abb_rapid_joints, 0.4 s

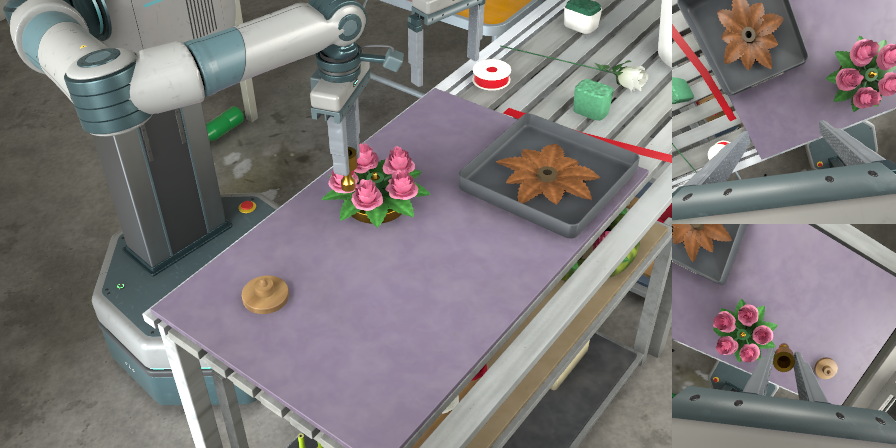R joints 102 17 -92 95 -79 91 -127, 589 -14 205, 0 -1 -100, 41 -91 1, 35. L joints 95 63 -84 121 98 -98 51, 495 334 180, -1 -1 -100, -15 -99 1, 128. Torso joints 545. Base. Camera 1451 -761 1086, -58 47 -67, 68 73 -7
T_ROB_R: MoveAbsJ [101.9,17.4,-91.6,95.0,-78.8,91.1,-126.7], vmax, fine, tool0;
T_ROB_R: g_MoveTo 35.4;
T_ROB_L: MoveAbsJ [95.0,62.6,-83.9,121.3,97.8,-97.5,51.1], vmax, fine, tool0;
T_ROB_L: g_MoveTo 128.0;
Set_torso [545.5];
Set_base [0.0,0.0,0.0];

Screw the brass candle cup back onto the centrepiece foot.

T_ROB_R: MoveAbsJ [100.9,6.3,-90.5,93.5,-79.4,90.0,-132.6], vmax, fine, tool0;
T_ROB_R: g_MoveTo 0.0;
T_ROB_L: MoveAbsJ [95.8,68.2,-84.9,120.7,97.4,-98.0,44.9], vmax, fine, tool0;
Set_base [-0.2,0.1,0.0];
